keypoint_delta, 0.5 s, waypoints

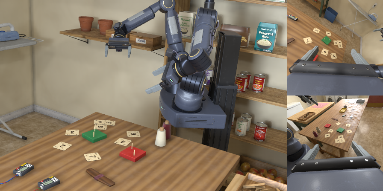R -110 451 1906, 1 46 -89, -100 4 2, 110. L 66 432 1393, -73 55 40, 22 -36 91, 110. Camera 738, 2 33 94, 100 -7 0

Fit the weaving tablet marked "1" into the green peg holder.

R500500499 L483510528492522460511489529
